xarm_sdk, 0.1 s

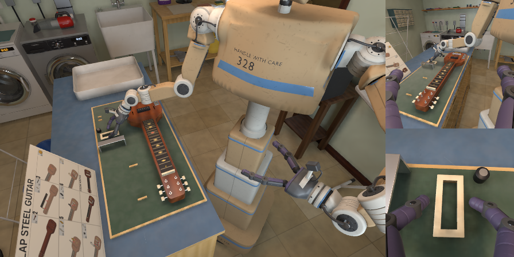R 371 -642 40, 54 -38 -75, -57 -82 0, 54, tips 0 -36 146, 0 35 146. L 381 128 372, -25 -97 -7, -97 25 0, 126, tips 0 75 146, 0 -74 147. Base. Camera 811 172 888, -59 -38 -71, -54 84 -1
right.set_servo_cartesian([370.7, -641.6, 39.8, 179.8, -41.0, -34.8])
right.set_gripper_position(367)
right.move_thumb(0.0, -36.2, 145.7)
right.move_index(0.0, 34.8, 146.0)
left.set_servo_cartesian([380.9, 128.2, 372.1, 176.7, -86.0, -101.3])
left.set_gripper_position(850)
left.move_thumb(0.0, 74.6, 146.0)
left.move_index(0.0, -74.1, 146.5)
base.move(0.0, 0.0, 0.0)

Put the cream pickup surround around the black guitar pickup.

right.set_servo_cartesian([371.0, -640.9, 27.7, 179.8, -41.0, -34.8])
right.set_gripper_position(386)
right.move_thumb(0.0, -37.0, 145.7)
right.move_index(0.0, 36.9, 146.1)
left.set_servo_cartesian([380.8, 128.1, 372.1, 177.6, -86.0, -102.2])
base.move(0.2, 0.1, 0.0)
